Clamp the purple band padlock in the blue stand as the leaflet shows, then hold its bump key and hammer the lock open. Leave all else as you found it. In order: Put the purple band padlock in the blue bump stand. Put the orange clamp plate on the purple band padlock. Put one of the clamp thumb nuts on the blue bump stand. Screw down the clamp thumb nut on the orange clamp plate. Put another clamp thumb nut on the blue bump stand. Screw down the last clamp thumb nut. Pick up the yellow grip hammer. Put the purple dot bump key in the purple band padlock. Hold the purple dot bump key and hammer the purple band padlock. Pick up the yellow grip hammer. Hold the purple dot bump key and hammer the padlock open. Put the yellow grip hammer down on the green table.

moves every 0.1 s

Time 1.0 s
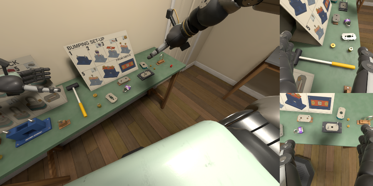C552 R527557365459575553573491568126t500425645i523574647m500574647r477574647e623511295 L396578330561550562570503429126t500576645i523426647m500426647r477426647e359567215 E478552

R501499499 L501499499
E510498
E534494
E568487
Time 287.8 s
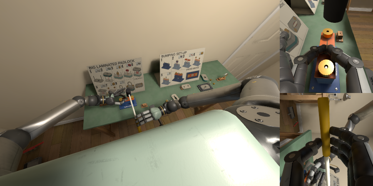C558 R499643288409512461492401487011t500484644i523514647m500513647r477512646e621578305 L472661337590534527527503404000t500508644i523422645m500495646r477414642e380598256 E484558

R500499499501500500500 L500499498500497500500
hold
hold
R509499501e503493500
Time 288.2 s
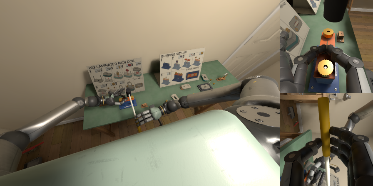C558 R499643288409512461492401487011t500484644i523514647m500513647r477512646e621578305 L472661337590534528528503404000t500508644i523422645m500495646r477414642e380598254 E484558

R520498503
R529499506
R534500507
R538502512500499500500
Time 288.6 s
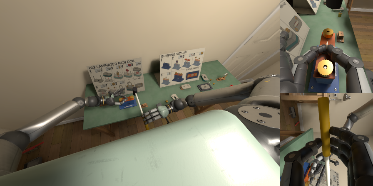C558 R512643292409513461492401487011t500484644i523514647m500513647r477513646e626572301 L472661337590534528528503404000t500508644i523422645m500495646r477414642e380598254 E484558

R541504517
R541507521499499500500
R541510524498499500500
R539511525498499501500i500488495
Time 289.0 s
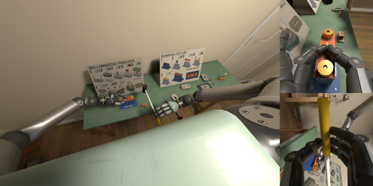C558 R531647302409512460492401490011t500484644i523514647m500513647r477512646e630567298 L472661337590534527528503404000t500508644i523422645m500495646r477414642e380598254 E484558

R539511525498499500500
R539510524498498500500
R539511526
R533511530498499500500
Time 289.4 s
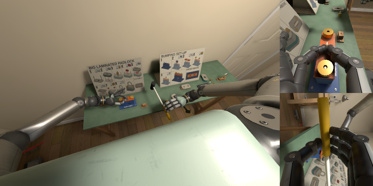C558 R548652314410510458492401493011t500484644i523514646m500513647r477513646e628568300 L472661337590534527528503404000t500508644i523422645m500495646r477414642e379598254 E484558

R526511534497500499500
R511511539496501499500
R499510544495502499500
R492509546495503499500
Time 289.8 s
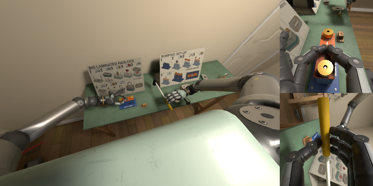C558 R552657332409509459490400501011t500484644i523514646m500513647r477513646e620575307 L472661337590534527528503404000t500508644i523422645m500495646r477414642e379598254 E484558

R490510546495504498500
R489510546496504497500
R490512543497503496500e465523519
R490515530500501491500e474511516
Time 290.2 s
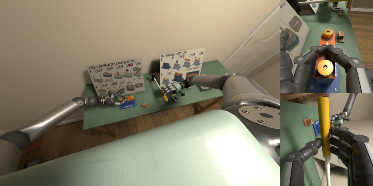C558 R549662352408511462485401508011t500484644i523514646m500513647r477512646e607584315 L472661337590534527528503404000t500508644i523422645m500495646r477414642e379598254 E484558

R490519516504500485500
R490516505508499483500
R492514498510499482500
R493511496512499483500
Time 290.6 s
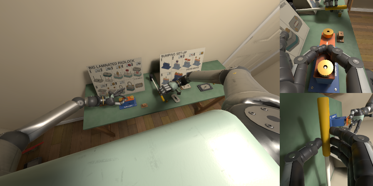C558 R545670354415538464460408497011t500484644i523514646m500513647r477513646e606578320 L472661337590534527528503404000t500508644i523422645m500495646r477413642e379598254 E484558

R493509496512499483500
R492508496511499483500
R493508496510499482500
R493506496510499482500
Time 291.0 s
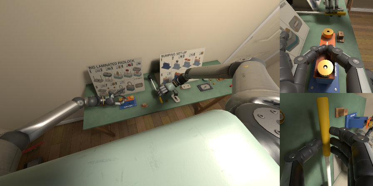C558 R543675353429564471438423483011t500484644i523513646m500513647r477513647e610568320 L472661337590534527528503404000t500508644i523422645m500495646r477413642e379598254 E484558

R492505496510500482500
R492505497509500482500
R492505497508500481500
R491504497507501481500
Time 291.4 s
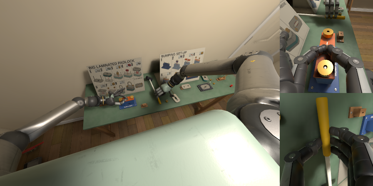C558 R540678352449584480420445474011t500484644i523513646m500513647r477513647e610562322 L472661337590534527528503404000t500508644i523422645m500495646r477413642e379598254 E484558

R491503497506501480500
R492502497506501480500
R492502497505501481500
R493502497504501482500 Lm500532478
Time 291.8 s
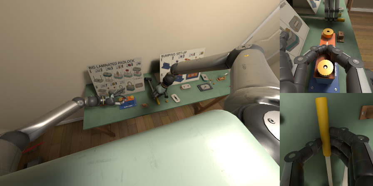C558 R537680352475596488408473472011t500484644i523513646m500513647r477514647e603559327 L472661337590534527528503404000t500508644i523422645m500495646r477413642e380598254 E484558

R493501497503501484500
R494500497502501486500
R496500498502501487500
R497500498502500488500
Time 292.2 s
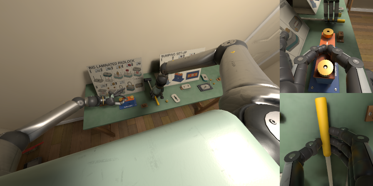C558 R536680351496600492404494473011t500484644i523513646m500513647r477514647e592559334 L472661337590534527528503404000t500508644i523422645m500495646r477413641e380598254 E484558

R497500498501500490500
R497500498501501492500t500520491r500487495
R498500498501501494500
R499500498500500497500
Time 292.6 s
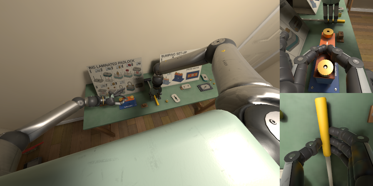C558 R535680351506600493404504473011t500484644i523513646m500513647r477514647e583559337 L472661337590534527528503404000t500508644i523422645m500495646r477413641e380598254 E484558

hold
hold
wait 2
R500499498
R501499498
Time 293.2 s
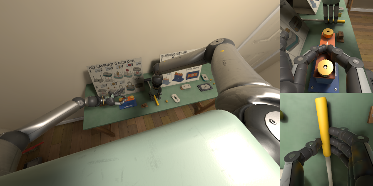C558 R535681351507600493404505473011t500484644i523513646m500513647r477514647e583559337 L472661337590534527528503404000t500508644i523422645m500495646r477413641e380598254 E484558

R501499498
hold
hold
R500500499500502499500
R499502499501504498500
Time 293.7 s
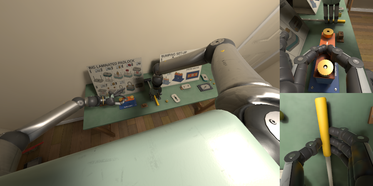C558 R535681351507599493403505474011t500484644i523513646m500513647r477514647e582559337 L472661337590534527528503404000t500508644i523422645m500495646r477413641e380598254 E484558

R499502499502504498500
R499501499502503498500
R500500499
hold
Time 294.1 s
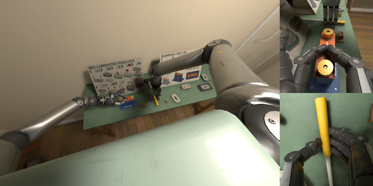C558 R535682351509599495403508478011t500484644i523513646m500513647r477514647e581560337 L472661337590534527528503404000t500508644i523422645m500495646r477413641e380598254 E484558

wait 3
Rt500510496i500495498m500493497r500493497
Rt500499500i500499500m500499500r500499500
Ri500501500m500501500r500501500
hold
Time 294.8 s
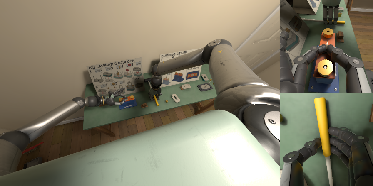C558 R535682351510599495403508479015t500481645i523514646m500514647r477514647e581560337 L472661337590534527528503404000t500508644i523422645m500495646r477413641e380598254 E484558

Rt500500499i500501500m500501500r500501500
Ri500502500m500501500r500502500
Rt500496500i500505500m500505500r500506500
Rt500491500i500509500m500509499r500511500
R500500498r500512500
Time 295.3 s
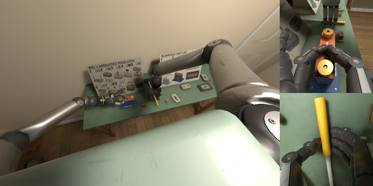C558 R535682351509599495403508479023t500478644i523518646m500519647r477519646e581560337 L472661337590534527528503404000t500508644i523422645m500495646r477413641e380598254 E484558

Rt500496500r500511500
Rm500502500
Ri500501500
hold
Rr500503501
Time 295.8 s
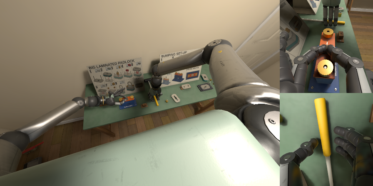C558 R535682351509599495403508479032t500474644i523523646m500524646r477526645e581560337 L472661337590534527528503404000t500508644i523422645m500495646r477413641e380598254 E484558

R500496499
R500491499r500502501
R500490500r500498501 Lt500479488m500532479
R500494499r500496500
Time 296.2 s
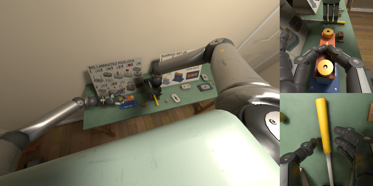C558 R535679351509599495403508479032t500474644i523523646m500524646r477528647e582559337 L472661337590534527528503404000t500508644i523422645m500495646r477413641e380598254 E484558

Rr500496500
hold
hold
R500500499502499501500t500502500i500498500m500498500r500497500
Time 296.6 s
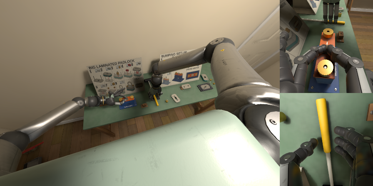C558 R535679351509599495403508478032t500474644i523523646m500524646r477524647e582559337 L472661337590534527528503404000t500508644i523422645m500495646r477413641e380598254 E484558

R501500499503499503500i500499500m500499500r500499500
R502501499504498505500t500507498i500496499m500496499r500496499
R502501499505498505500t500501500i500499500m500499500r500498500
R502501499505498505500t500502500i500499500m500499500r500498500
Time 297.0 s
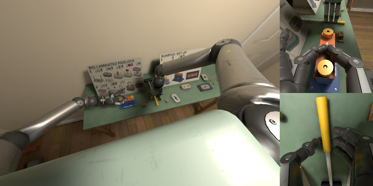C558 R535679351503600502403503476026t500477644i523521646m500521646r477521646e587559335 L472661337590534527528503404000t500508644i523422645m500495646r477413641e380598254 E484558

R501501499504498504500t500506498i500497499m500497499r500496499
R501505500t500499501i500501500m500501500r500501500
R501508499501499501500i500501501m500501501
R500505499501500501500t500497502r500502501
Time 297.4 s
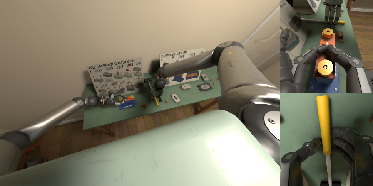C558 R535682351500600504403501474026t500478644i523521646m500522646r477521646e590560334 L472661337590534527528503404000t500508644i523422645m500495646r477413641e380598254 E484558

R500501499
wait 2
Rt500502500i500499500m500498500r500498500
Rt500506500i500495500m500494500r500495500
Rr500495500
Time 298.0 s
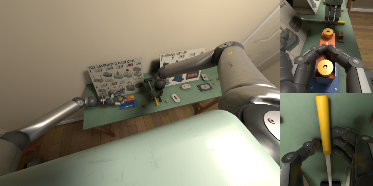C558 R535682351499600505403500475023t500478645i523520646m500520647r477520647e590560334 L472661337590534527528503404000t500508644i523422645m500495646r477413641e380598254 E484558

Rt500505500m500494500r500495500
Rt500506500i500495500m500494500r500494500
Rt500506500m500494500r500495500
Rt500500499i500495500m500499499r500499499
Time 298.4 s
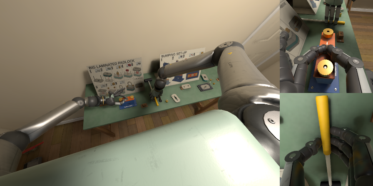C558 R535682351499600505403500475014t500483646i523515647m500515648r477515647e591560334 L472661337590534527528503404000t500508644i523422645m500495646r477413641e380598254 E484558

Rt500506497i500498499m500496498r500496498
Rt500515494i500494498m500491497r500492497
Rt500523489i500491496m500488495r500488496
Rt500524488i500489496m500487495r500487495
Rm500486495
hold
Rt500522489
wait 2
R501499500499500502500
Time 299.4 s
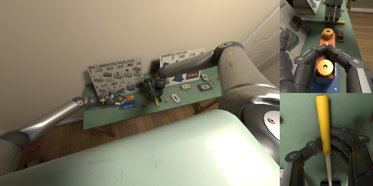C558 R535682351499600505403500475012t500485645i523514646m500514647r477514647e591561334 L472661337590534527528503404000t500508644i523422645m500495646r477413641e380598254 E484558

R501498501498501505500
R502497501498501510500
R504497501498500513500
R506497500497500516500e530499483
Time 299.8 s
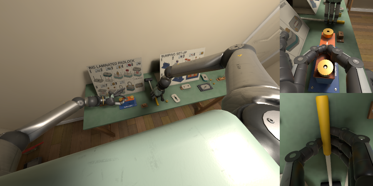C558 R536682352484599501404484476012t500485644i523514646m500514647r477515647e599561330 L472661337590534527528503404000t500508644i523422645m500495646r477413641e380598254 E484558

R505496501497500518500e530500481
R506496501497499519500e527502481 Le500497504
R506496501496499519500
R507496501496500520500
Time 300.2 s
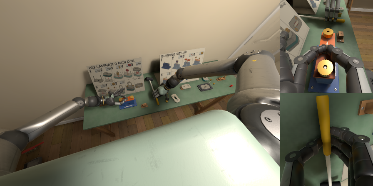C558 R538680352457590495413457477012t500485644i523515646m500514647r477514647e610561322 L472661337590534527528503404000t500508644i523422645m500495646r477413641e379597254 E484558

R507495501496500520500
R507495501495499519500
R507495501494499519500
R507494501493500519500 L499499499
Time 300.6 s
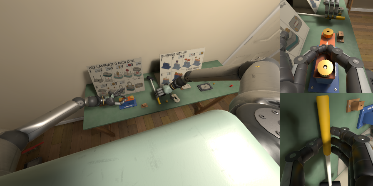C558 R540678353433573488429432481012t500485644i523515646m500514647r477514647e615565316 L472661337590534527528503404000t500508644i523422645m500495646r477413641e379597254 E484558

R507493501492500518500
R506492501492500518500
R506491500491500518500
R506490500491501518500
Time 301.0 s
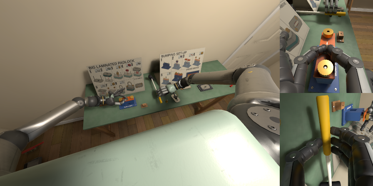C558 R543674354416551480450414491011t500485644i523515646m500514647r477514647e614572315 L472661337590534527528503404000t500508644i523422645m500495646r477413641e379597254 E484558

R506489501490501517500
R505489501489501516500
R505488501489502517500
R505486501490502517500
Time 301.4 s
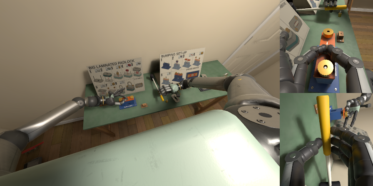C558 R545669355406525476473404507011t500485644i523515646m500514647r477514647e611583313 L472661337590534527528503404000t500508644i523422645m500495646r477413641e379597254 E484558

R505483498492502517500
R505478488495502516500t500522490i500488495m500486494
R505474477498501513500
R504474466502499509500
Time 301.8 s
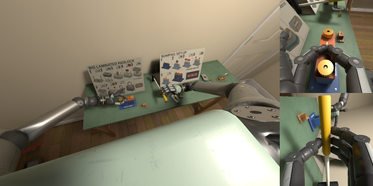C558 R548659348403503476494401514011t500484645i523515646m500514647r477513646e614588306 L472661337590534527528503404000t500508644i523422645m500495646r477413641e379597254 E484558

R503477460505497505500
R502480461506497502500
R501482463505497502500
R501484467505497502500
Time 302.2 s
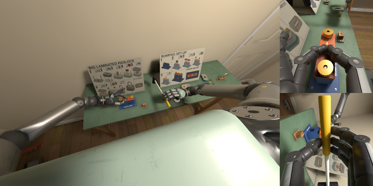C558 R549651332404501472497400507011t500484645i523515646m500514647r477513646e625579299 L472661337590534527528503404000t500508644i523422645m500495646r477413641e379597255 E484558

R502486471504498501500
R501487475504498501500
R501489478503498501500
R500491482503499501500r500490496
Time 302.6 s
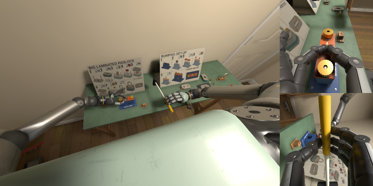C558 R550647322405502470498400502011t500484645i523515646m500514647r477513646e630571295 L472661337590534527528503404000t500508644i523422645m500495646r477413641e379597255 E484558

R500493486503499501500
R500496491
hold
hold
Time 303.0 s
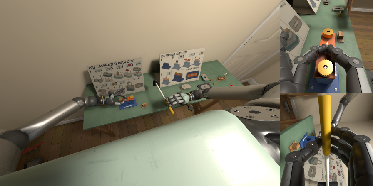C558 R550645319405501470499400500011t500484645i523515646m500514647r477513646e631569293 L472661337590534527528503404000t500508644i523422645m500495646r477413641e379597255 E484558

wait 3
R499498499
hold
hold
R499499499
hold
Lt500484491m500525486r500499499
Ri500487494 Lt500494497m500509496r500499500
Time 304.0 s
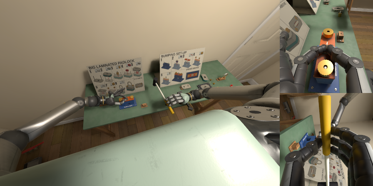C558 R550645320405501469499400500011t500484645i523515646m500514647r477513646e631569293 L472661337590534527528503404000t500508644i523422645m500495647r477413642e379597255 E484558

Lt500501500m500501500
Lm500500499r500499499
Lt500501500m500500499
Lm500500499
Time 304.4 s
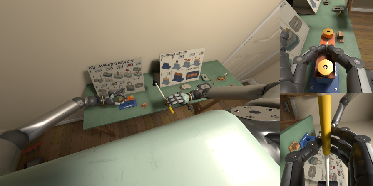C558 R550645320405501469499400500011t500484645i523515646m500514647r477513646e631569294 L472661337590534527528503404000t500510645i523422645m500493647r477413641e379597255 E484558

Lt500503500m500498500
Lt500507500i500492496m500492500r500494497
Lt500508500i500486492r500490493
Lt500504500i500486492m500495500r500490493
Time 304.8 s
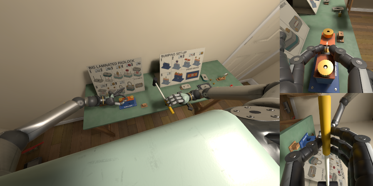C558 R549645320405501469499400500011t500484645i523515646m500514647r477513646e631569294 L472661337590534527528503404010t500515645i523415642m500487647r477408638e379597255 E484558

Lt500501500i500487491r500492493
L500500498500497500500i500488491r500493494
L500499497500495500500r500493494
L500499497500496500500
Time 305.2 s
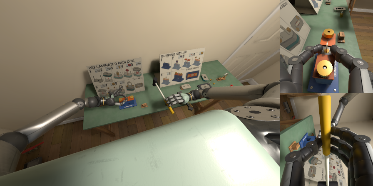C558 R549645320405501469499400500011t500484645i523515646m500514647r477513646e631569293 L472661337589534531532503405013t500516645i523400631m500485647r477402634e379598252 E484558

L502499498i500498498r500496496
Lr500497497
Li500499499r500497497
hold
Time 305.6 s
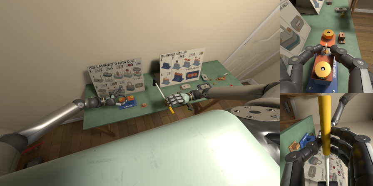C558 R549645320405501469499400500011t500484645i523515646m500514647r477513646e631569294 L473661337588534532533503406013t500516645i523398630m500485647r477401632e379598252 E484558

L499499498
hold
Lr500496496
L499499499
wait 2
Lt500497500m500504500r500497498
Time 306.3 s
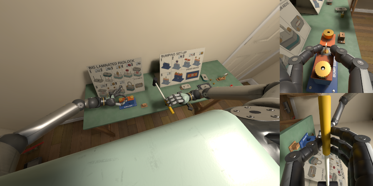C558 R549645320405501469499400500011t500484645i523515646m500514647r477513646e631569294 L472661337588534532533503406013t500516645i523398629m500485647r477400631e378598252 E484558

Lt500496500m500505500
Lt500496500m500505500
Lt500496500m500506500
Lt500496500m500505500
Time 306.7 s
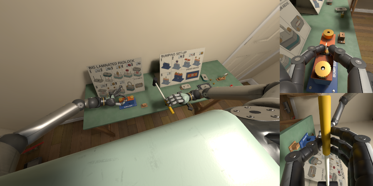C558 R549645320405501469499400500011t500484645i523515646m500514647r477513646e631569294 L472661337588534532533503406004t500512645i523398629m500491647r477398629e378598252 E484558

Lt500496500m500505499
Lt500496500m500500499
Lt500496500
Lt500494497i500502502m500514494r500502502
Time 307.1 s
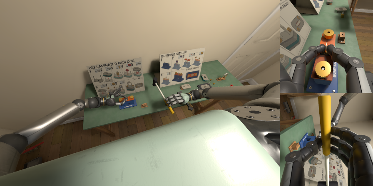C558 R549645320405501469499400500011t500484645i523515646m500514647r477513646e631569293 L472661337588534532533503406000t500509645i523398629m500491647r477397629e379598252 E484558

Lt500487493i500506505m500527486r500506505
Lt500481488m500535478
Li500506505r500506505
Lt500480489i500506505r500506505
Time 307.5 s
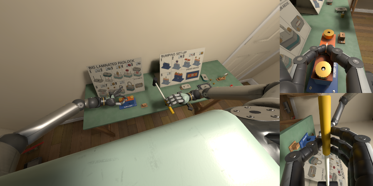C558 R549645320405501469499400500011t500484645i523515646m500514647r477513646e631569293 L472661337588534532533503406000t500507644i523403634m500494646r477403634e379598252 E484558

R498499498 Lt500481489i500507505r500507505
R491498493r500491497 Li500507505r500507505
R482498488502500501500
R474497483503499501500 Li500505503r500505503
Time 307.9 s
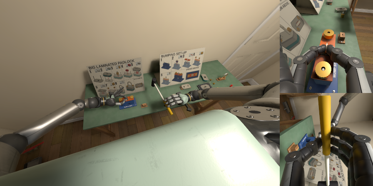C558 R546645317405501469499400500011t500484645i523515646m500514647r477513646e631569293 L472661337588534532533503406000t500507644i523411640m500494646r477410640e378598252 E484558

R468497480503499501500e497501505
R463496476503500502500
R459496474504500502500 Li500503502r500504502
R458496472504500502500
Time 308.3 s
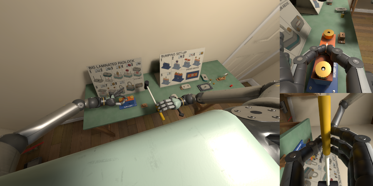C558 R530644308405500469501400496011t500484645i523515646m500514647r477513646e630571295 L473661337588534532533503406000t500507644i523415642m500494646r477415642e379598252 E484558

R457495472504499502500
R459495473503499502500 Lr500503502
R461495474503500502500 Li500499499r500503501
R464497478
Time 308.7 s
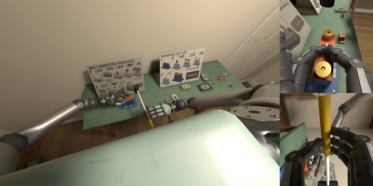C558 R512642296405498468505400491011t500484645i523515646m500514647r477513647e627577297 L473661337588534532533503406000t500507644i523416643m500494646r477419644e379598252 E484558

R467500484502500501500
R470502488e485516511 Li500502501r500502501
R475504492
R480504495
